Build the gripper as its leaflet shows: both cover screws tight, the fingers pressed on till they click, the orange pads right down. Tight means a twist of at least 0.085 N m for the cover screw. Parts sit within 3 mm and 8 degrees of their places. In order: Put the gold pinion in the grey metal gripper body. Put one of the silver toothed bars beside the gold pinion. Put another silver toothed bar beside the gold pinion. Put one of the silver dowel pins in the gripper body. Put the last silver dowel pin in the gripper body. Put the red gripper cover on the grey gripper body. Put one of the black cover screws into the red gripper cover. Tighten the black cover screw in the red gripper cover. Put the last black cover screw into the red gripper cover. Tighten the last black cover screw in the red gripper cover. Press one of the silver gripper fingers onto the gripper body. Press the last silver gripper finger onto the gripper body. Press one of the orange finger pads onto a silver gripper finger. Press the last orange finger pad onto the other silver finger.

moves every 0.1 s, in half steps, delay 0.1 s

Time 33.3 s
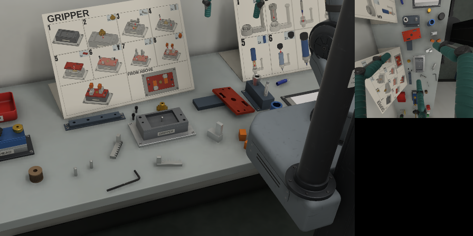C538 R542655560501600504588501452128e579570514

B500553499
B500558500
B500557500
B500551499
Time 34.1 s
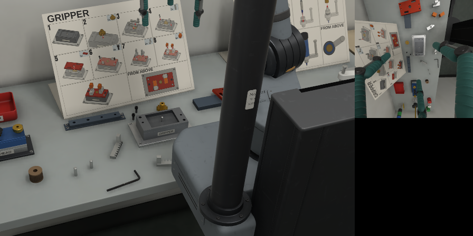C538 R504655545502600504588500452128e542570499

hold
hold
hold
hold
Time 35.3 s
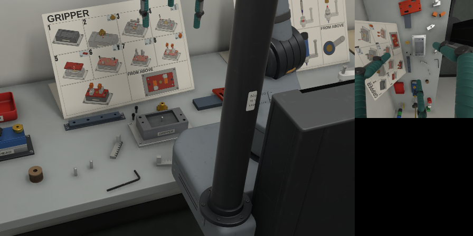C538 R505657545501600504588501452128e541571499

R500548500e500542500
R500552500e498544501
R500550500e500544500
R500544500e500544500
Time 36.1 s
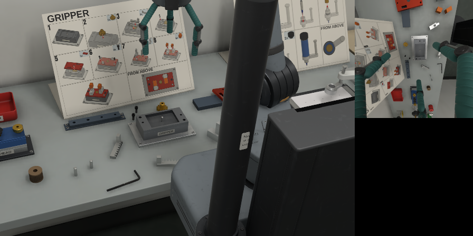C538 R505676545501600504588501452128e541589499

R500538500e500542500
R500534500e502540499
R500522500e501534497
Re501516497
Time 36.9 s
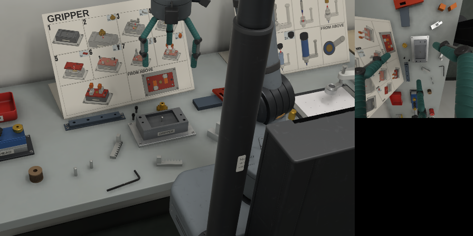C538 R505684545501600504588501452128e541600499

R496518515500500500460
R492538530498500501460
R489564545496500502460
R487584551496500502460
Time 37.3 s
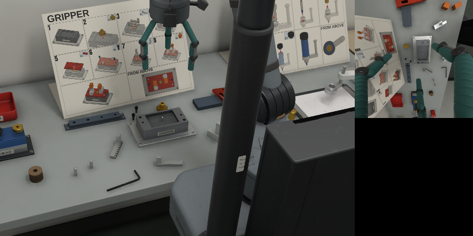C538 R504690550501600503588500452119e539602502

R489598545498500501460
R491602537500500500460
R497598526501500502460
R499586516501500502460
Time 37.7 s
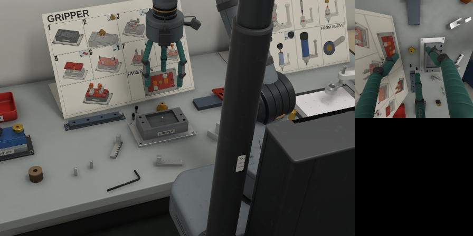C538 R501711559502600500588498452083e532610515

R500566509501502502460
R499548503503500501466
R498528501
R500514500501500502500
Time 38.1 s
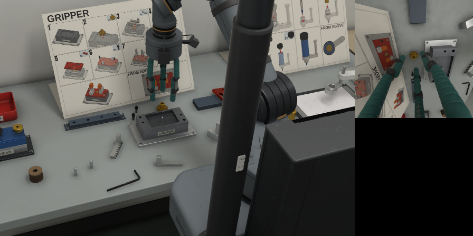C538 R501724560501600500588499452047e529616521

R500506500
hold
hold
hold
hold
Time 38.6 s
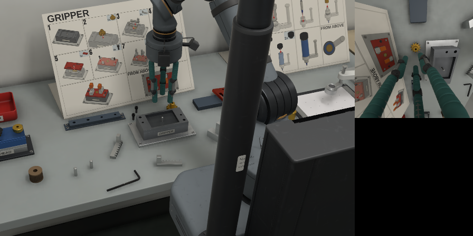C538 R501725560500600500587500452036e529617522

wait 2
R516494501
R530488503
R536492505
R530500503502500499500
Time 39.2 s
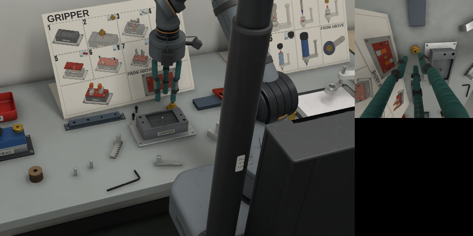C538 R504724561500600501587500452036e531616521

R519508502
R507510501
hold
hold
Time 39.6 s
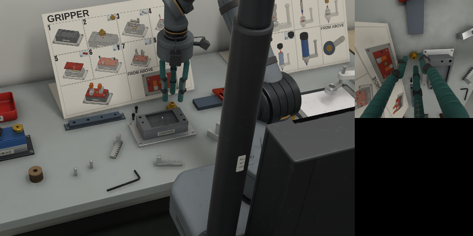C538 R509725561501600501588500452036e534615522

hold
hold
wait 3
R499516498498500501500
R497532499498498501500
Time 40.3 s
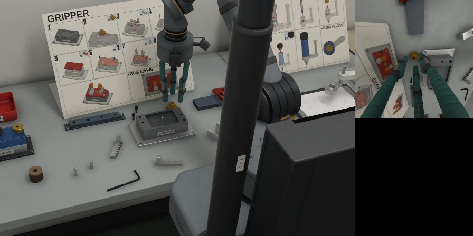C538 R509726561501600501587500452036e533615522

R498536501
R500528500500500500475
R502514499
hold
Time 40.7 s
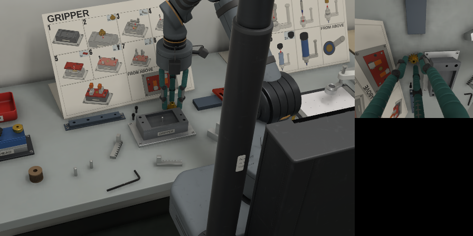C538 R509732561501600500588500452033e532619525

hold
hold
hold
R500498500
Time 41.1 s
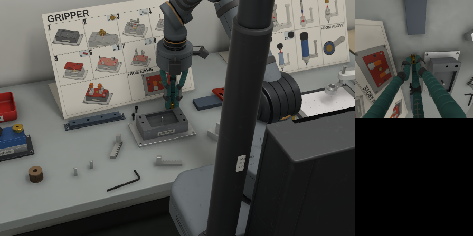C538 R509732561500600500588500452015e532619525

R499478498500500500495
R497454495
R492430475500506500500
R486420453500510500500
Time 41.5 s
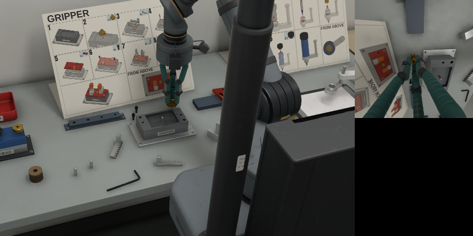C538 R508726560500600501587500452014e533616523

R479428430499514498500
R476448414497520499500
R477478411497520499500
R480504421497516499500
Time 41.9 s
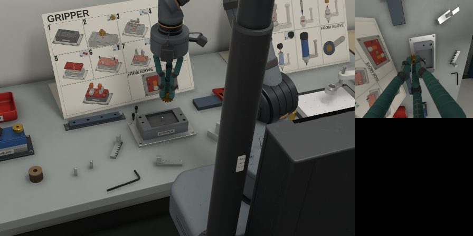C538 R504712545500600501581501441014e535606509

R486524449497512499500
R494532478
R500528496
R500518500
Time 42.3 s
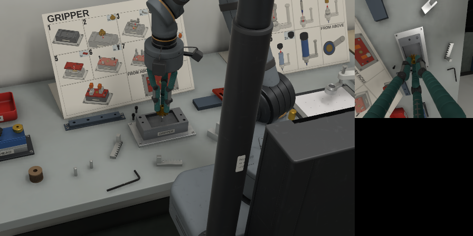C538 R501717536501600500577500436014e533604504

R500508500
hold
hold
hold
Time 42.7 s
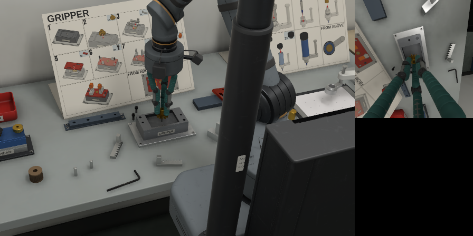C538 R501719536500600500577500436014e532605506

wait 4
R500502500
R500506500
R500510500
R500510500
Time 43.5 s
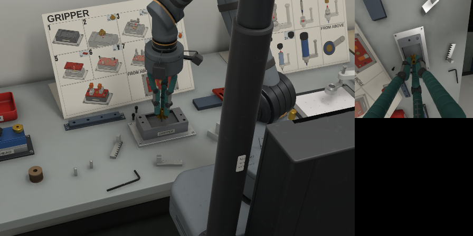C538 R501720536500600500577500436014e532606506

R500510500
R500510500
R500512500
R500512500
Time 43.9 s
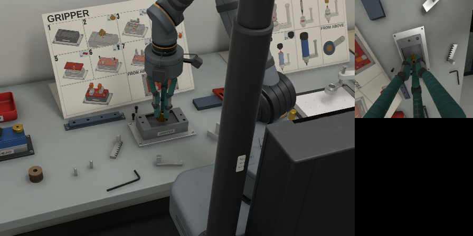C538 R501722536500600500577500436014e531606507

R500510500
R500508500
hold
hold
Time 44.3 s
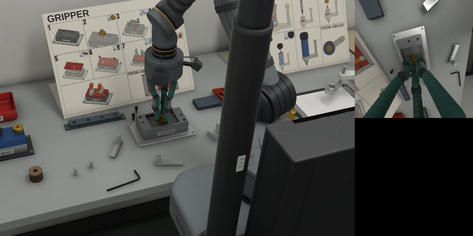C538 R501724536500600500577500436014e530607508

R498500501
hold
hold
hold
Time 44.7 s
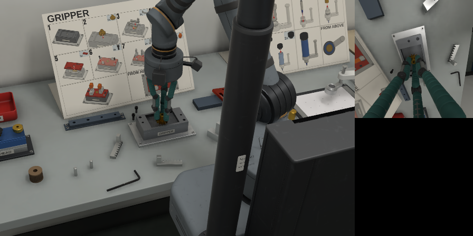C538 R501724536500600500577500436014e530607508

R500500500500500500514
hold
hold
hold
hold
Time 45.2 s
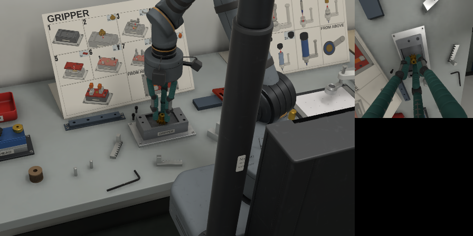C538 R501724536500600500577500436026e530607508

R500482500
R500460496500498500506
R500454462500492500500
R500464422500486500500
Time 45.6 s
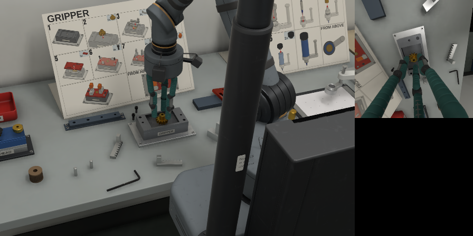C538 R501720536500600500577500436030e532606506

R498482394500482500500
R496498386500480500500
R497514393499480498500
R498524403499482498500
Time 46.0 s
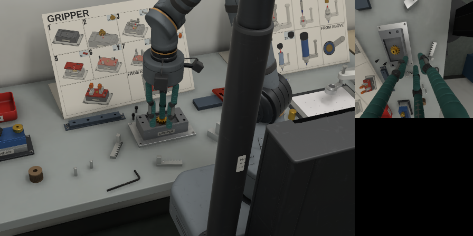C538 R501715516500600501584501446034e536600493

R499528429497486499500e489504486
R500530458497492499500e488512499
R502526481
R499518494
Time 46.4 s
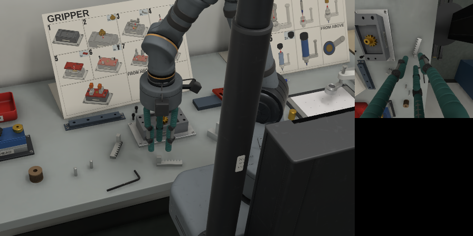C538 R500721500500600502589500455034e533600488

R499510498498500501500
hold
hold
hold
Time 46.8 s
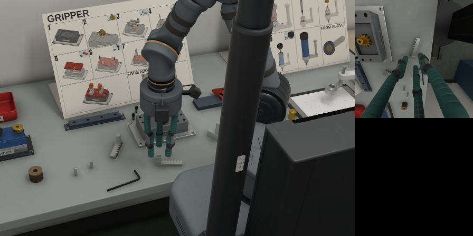C538 R500723499500600501590500456034e532601489

hold
hold
hold
R498520501e492512506
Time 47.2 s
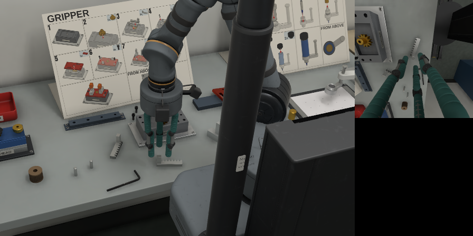C538 R500723499500600501590500455035e532601489

R498538501e477524511
R500544500e474526510
R497536499498500501466e480526510
R500520500
